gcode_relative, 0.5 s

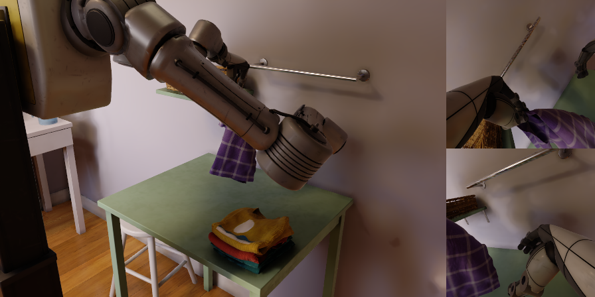R 620 -286 228, -2 77 -64, 100 7 6, 70, tips 12 8 134, 25 94 135, 6 94 135, -11 94 131. L 608 -91 393, 25 23 -94, -94 27 -19, 0, tips 18 -45 135, 26 -56 136, 6 -54 137, -11 -51 131. Base. Camera -352 -831 662, 72 59 -36, 64 -77 0

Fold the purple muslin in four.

T2 G91 G1 X5.1 Y-3.9 Z-0.1 A13.5 B-0.1 C0.7 S0.0
